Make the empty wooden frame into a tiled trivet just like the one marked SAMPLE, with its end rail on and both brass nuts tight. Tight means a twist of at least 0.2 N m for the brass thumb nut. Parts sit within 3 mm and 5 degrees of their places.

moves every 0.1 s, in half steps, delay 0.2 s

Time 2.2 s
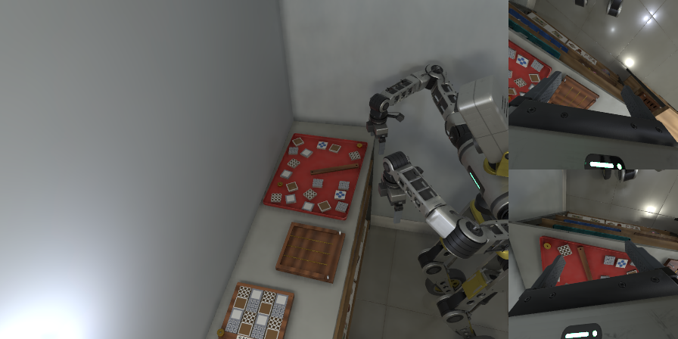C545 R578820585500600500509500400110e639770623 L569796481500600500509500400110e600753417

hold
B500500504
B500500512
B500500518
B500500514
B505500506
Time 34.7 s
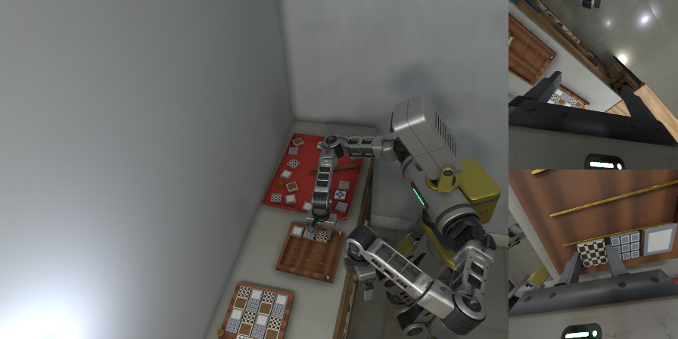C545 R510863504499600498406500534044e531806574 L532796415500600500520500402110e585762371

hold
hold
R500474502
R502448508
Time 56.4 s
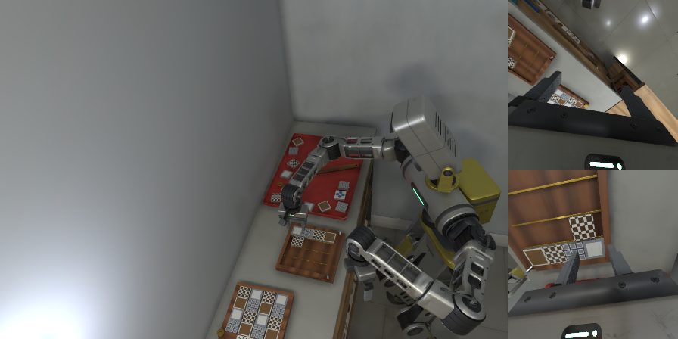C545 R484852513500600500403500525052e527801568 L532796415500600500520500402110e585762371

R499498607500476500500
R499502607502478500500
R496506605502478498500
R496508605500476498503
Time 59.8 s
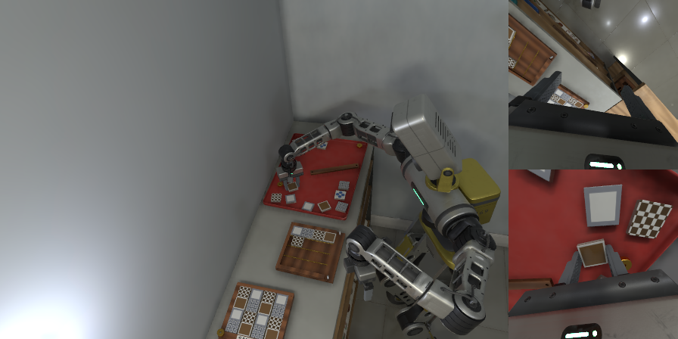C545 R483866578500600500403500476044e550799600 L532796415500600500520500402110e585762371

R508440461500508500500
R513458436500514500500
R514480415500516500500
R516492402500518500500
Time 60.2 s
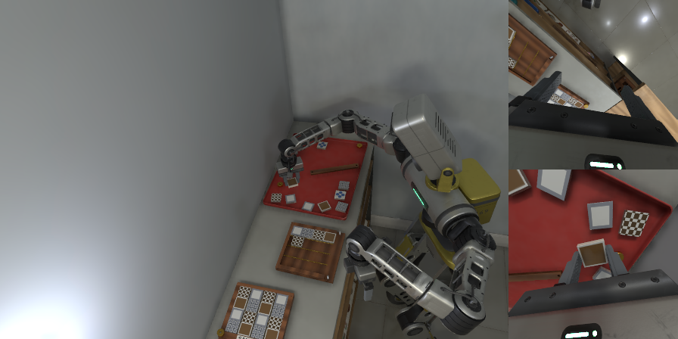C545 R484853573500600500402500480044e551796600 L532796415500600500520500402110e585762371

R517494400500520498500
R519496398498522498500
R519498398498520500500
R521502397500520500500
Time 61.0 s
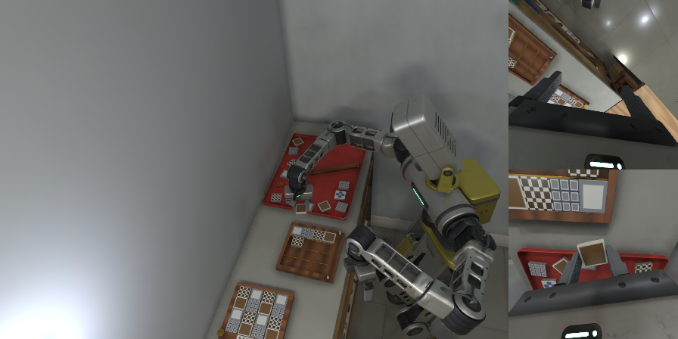C545 R491852531500600500400500509044e538799588 L532796415500600500520500402110e585762371

R519510400498522500500
R517512400500520500500
R517510406500518500500
R513508428500514500500
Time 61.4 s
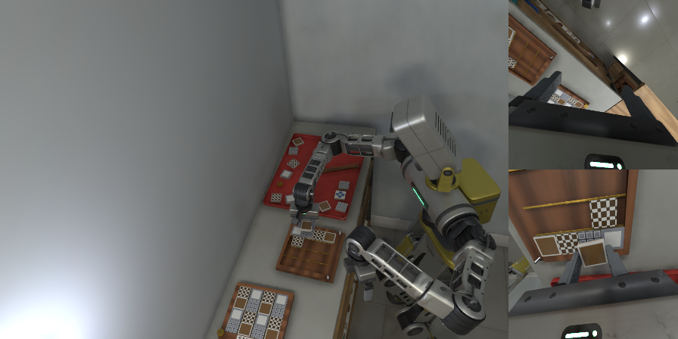C545 R496854509500600500403500524044e530801575 L532796415500600500520500402110e585762371

R510506453498510500500
R505504476
hold
R500498500500500500500
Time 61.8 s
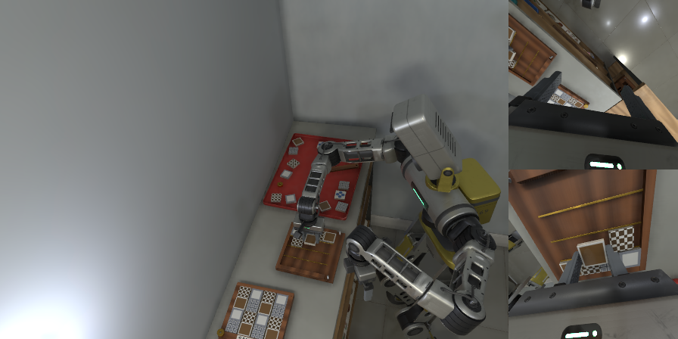C545 R498855495500600500406500533044e526803562 L532796415500600500520500402110e585762371

hold
R500502500
R500518498492500502500
R500534498485500505500
R498534500
R496522501
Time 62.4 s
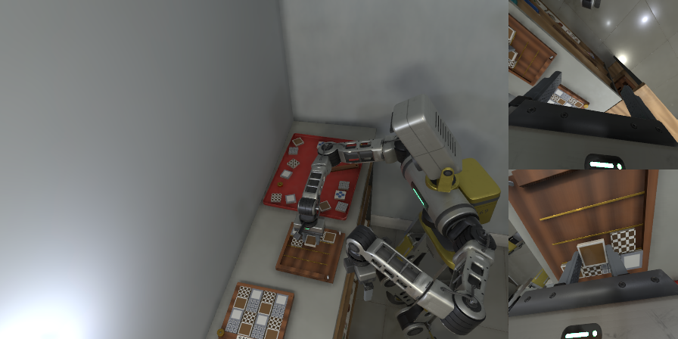C545 R498856495500600499406500533044e526804563 L532796415500600500520500402110e585762371

R491510504
R484504510
R484504512507500496500
R489504506513500495510
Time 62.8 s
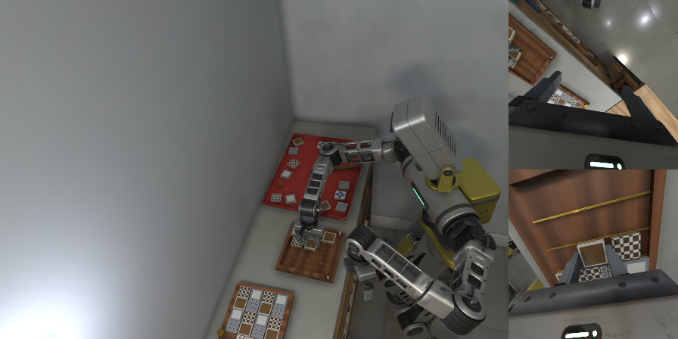C545 R497862495498600493406500533044e528807565 L532796415500600500520500402110e585762371

R496504501512500497505
hold
hold
hold
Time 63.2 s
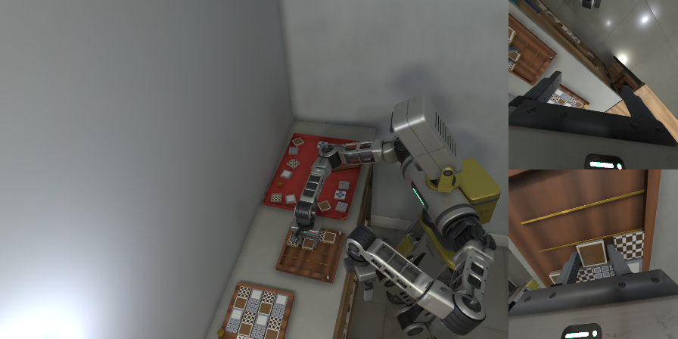C545 R495863496500600499406500533049e526806562 L532796415500600500520500402110e585762371

R500500500
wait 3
R500476500
R501454504
R500448520500502500500
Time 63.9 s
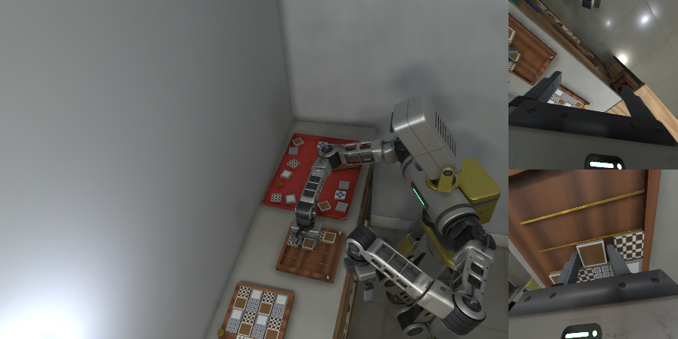C545 R495863496500600500406500533049e526806562 L532796415500600500520500402110e585762371

R503460542502502500503
R504472567500504500500
R506484587500504500503
R509494596500506498500
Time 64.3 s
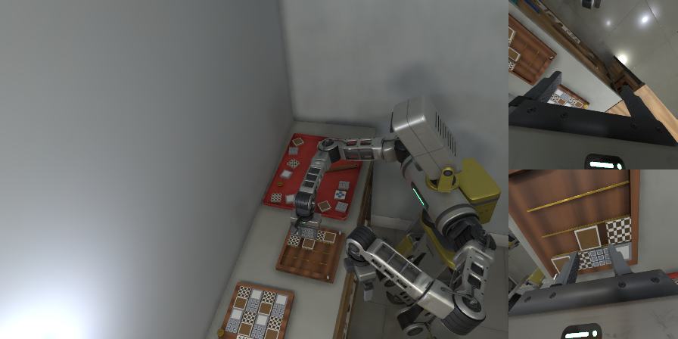C545 R495853502500600500406500534052e527802566 L532796415500600500520500402110e585762371

R509502598500506498500
R507506599500506500500
R507510599502504500504
R508516594502504500500
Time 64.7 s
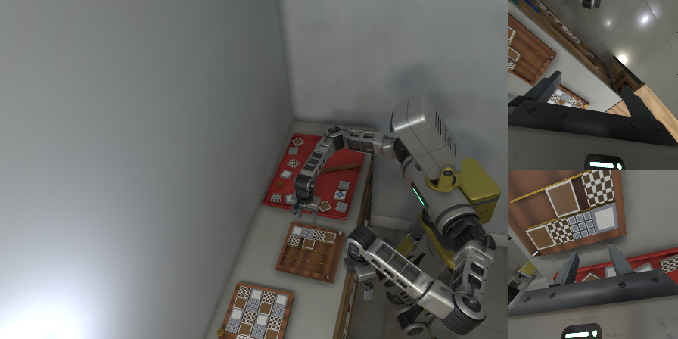C545 R497852523500600499408500538055e534800582 L532796415500600500520500402110e585762371

R507518589500504500500
R505514571500504500500
R504510546
R501504522
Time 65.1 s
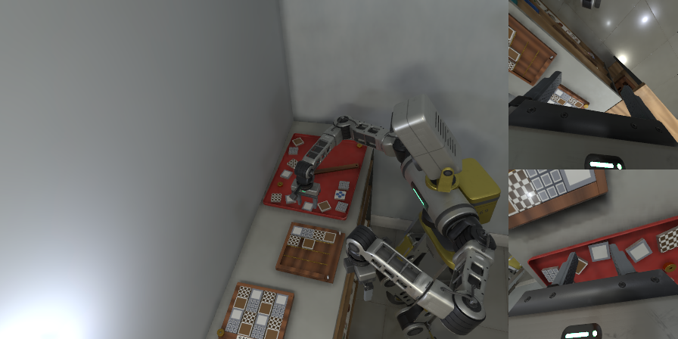C545 R498855542499600500409500541059e545799595 L532796415500600500520500402110e585762371

hold
R500500500
hold
R500504500
R500526500
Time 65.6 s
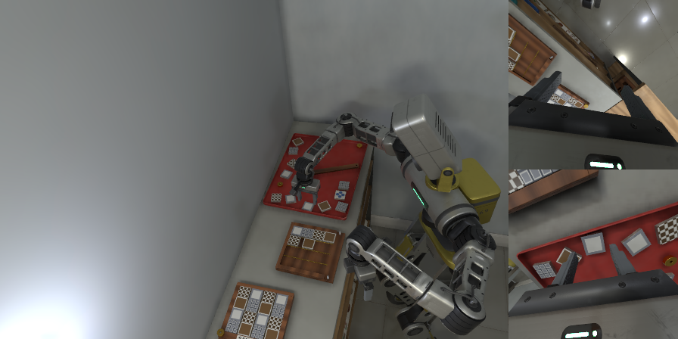C545 R499856547500600500409500542059e549798599 L532796415500600500520500402110e585762371

R500546500
R500550500
R500542500
R500524500
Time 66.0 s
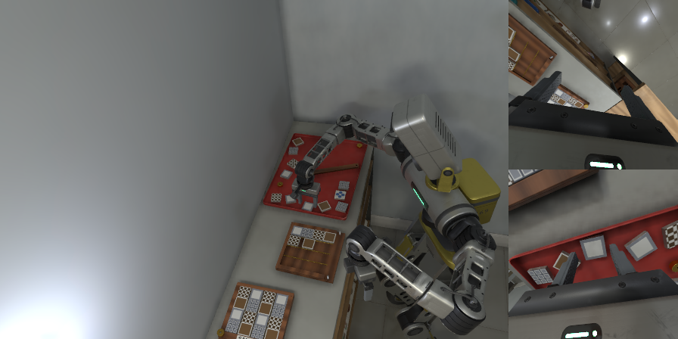C545 R499861547500600500409500542059e549800598 L532796415500600500520500402110e585762371

hold
hold
R500500500500500500478
hold
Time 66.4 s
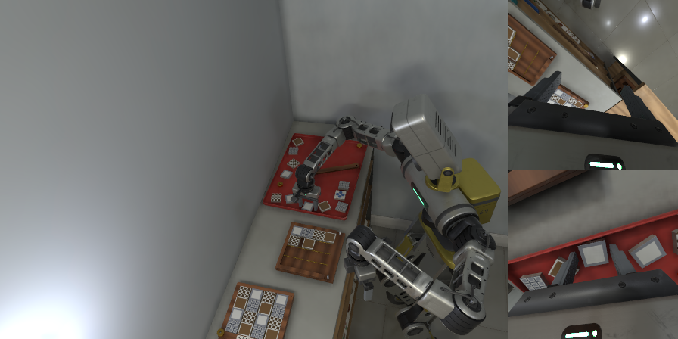C545 R499866547500600500409500542059e549802598 L532796415500600500520500402110e585762371

hold
hold
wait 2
R500472500
R499444496
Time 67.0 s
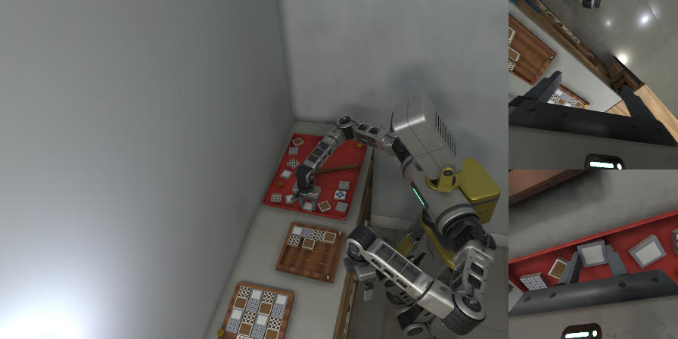C545 R499866547500600500409500542044e549802598 L532796415500600500520500402110e585762371

R503432477e489476496
R510440453500498500500
R515460427500496500500
R517480406500496498500
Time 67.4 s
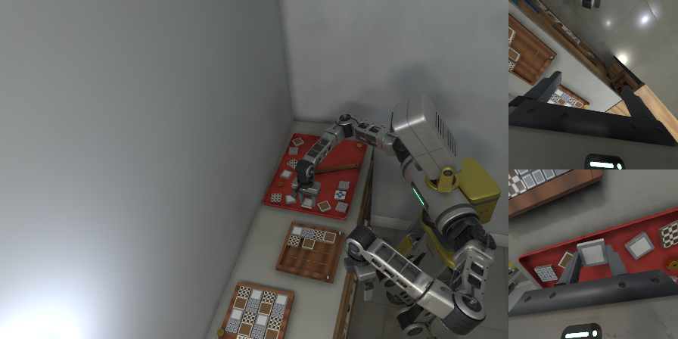C545 R499856543499600500409499542044e548799598 L532796415500600500520500402110e585762371

R518492396500496500500
R519498391500494500500
R521504391500494500500
R520510393500496500500
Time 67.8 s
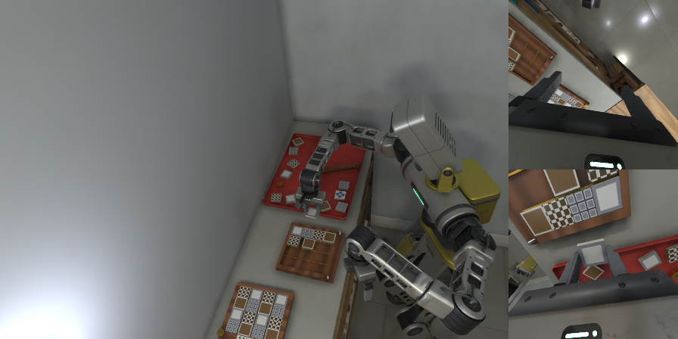C545 R503851524500600500408500539044e539800589 L532796415500600500520500402110e585762371

R518514396500496500500
R519516400498494500500
R516514421
R511510446
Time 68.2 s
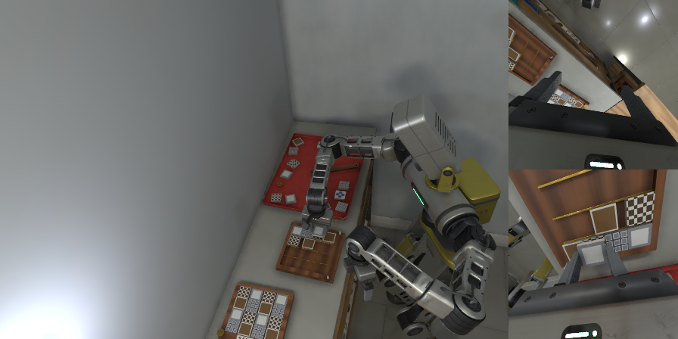C545 R507853504500600501407500536044e529803572 L532796415500600500520500402110e585762371

R505504474500498500500
hold
R500500500
hold
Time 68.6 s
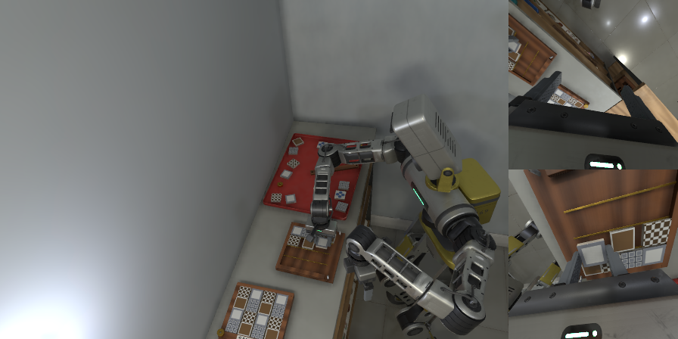C545 R509855491500600500406500533044e526805561 L532796415500600500520500402110e585762371

R500504500498500500500
R500520498493500504500
R500534498487500505500
R500532500489500504500
R496522501
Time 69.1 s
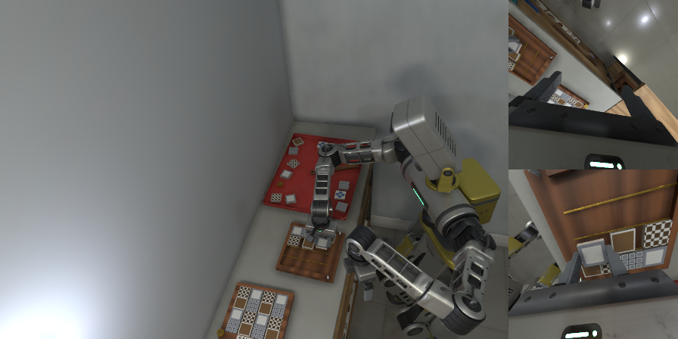C545 R509857491499600498406499533044e527806562 L532796415500600500520500402110e585762371

R489510504
R482504512
R484502510507500496500
R489504506515500495510
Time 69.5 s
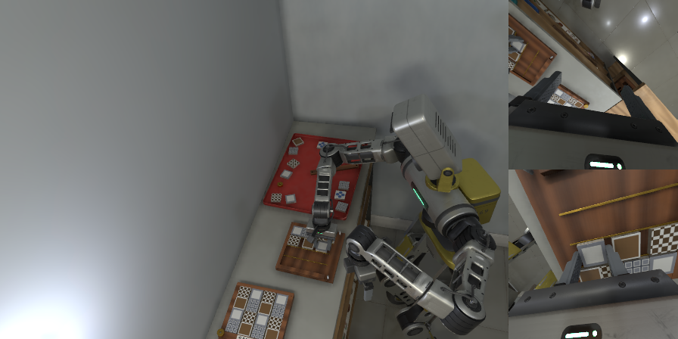C545 R508862491497600493406499533044e528809565 L532796415500600500520500402110e585762371

R494504501513500495505
R498502500
hold
hold
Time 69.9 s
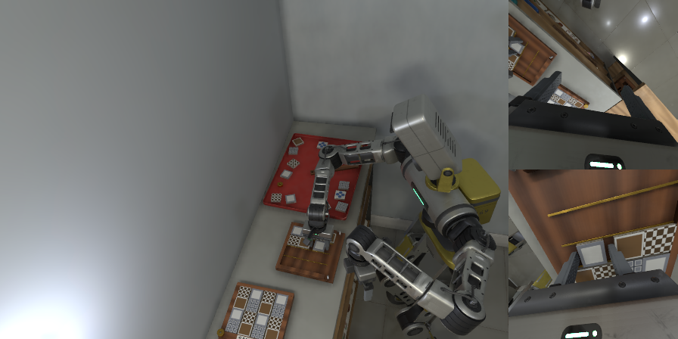C545 R505863493500600500406500533053e527808562 L532796415500600500520500402110e585762371

hold
R500474500
R503450505
R511448522496500501500
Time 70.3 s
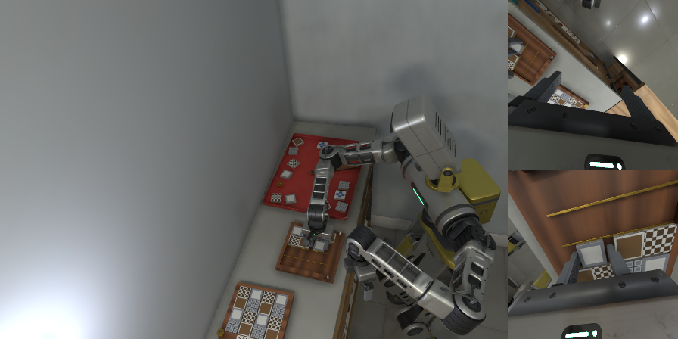C545 R506863493500600500406500533049e527808562 L532796415500600500520500402110e585762371

R520462543492500502500
R529476567487498505500
R536488582485498505503
R540494592485498505500
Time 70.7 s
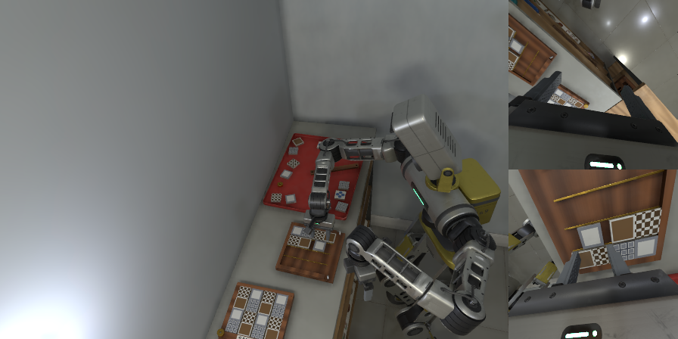C545 R508853499498600496406500533049e528804568 L532796415500600500520500402110e585762371

R543496593482496504500
R543496593482496504500
R543498593482498504500
R541500593483498506500
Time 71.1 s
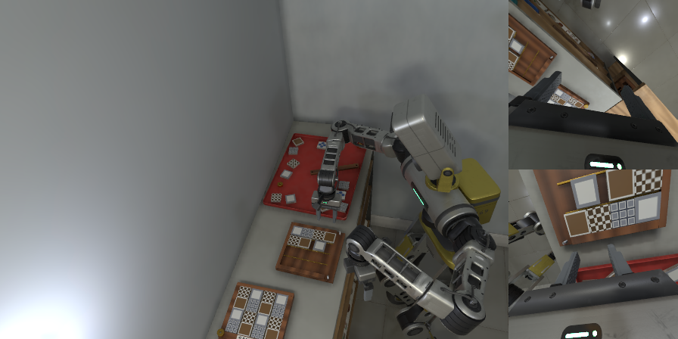C545 R517851518494598483405500531052e543802592 L532796415500600500520500402110e585762371

R543502593485496505500
R543504593484496503500
R541506593482498504503
R541508595482498504500e629432517
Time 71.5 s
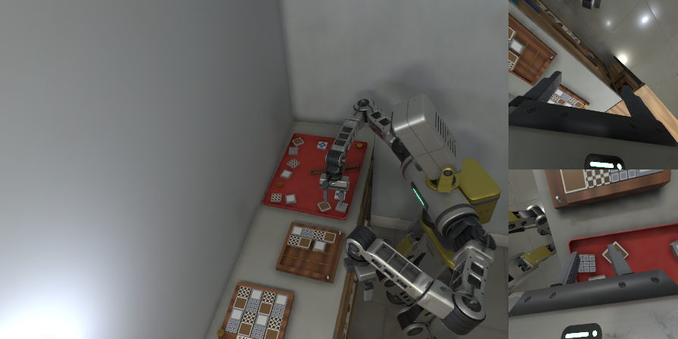C545 R526851538491595471404499529052e569793611 L532796415500600500520500402110e585762371

R541508595485498505500e615444502
R540508592485498505500e601458492
R539510586484496503500
R531508569486496503500
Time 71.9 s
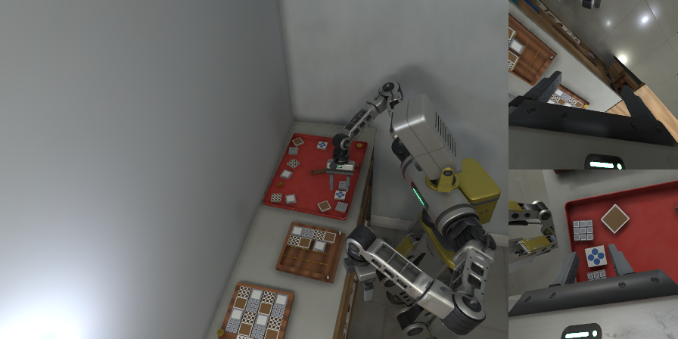C545 R535853558488591460404500528055e596778615 L532796415500600500520500402110e585762371

R520504547491498504500
R511502522496498501500
hold
hold
